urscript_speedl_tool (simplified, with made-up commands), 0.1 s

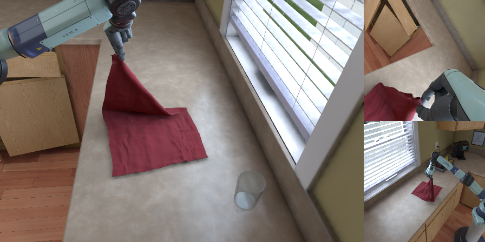R -153 415 768, 17 98 6, -47 3 88, 0, tips 16 40 123, 17 54 124, 7 45 63, -10 43 56, -22 42 51. Camera 1614, 4 65 76, 100 -7 0

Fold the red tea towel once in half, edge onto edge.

speedl(in_tool([0.143, -0.145, 0.129, -0.04, 0.11, -0.25]), a=5)
rq_move(255)
set_thumb([0.000, 0.000, 0.000])
set_index([0.000, 0.000, 0.000])
set_middle([0.000, 0.000, 0.000])
set_ring([0.000, 0.000, 0.000])
set_little([0.000, 0.000, 0.000])
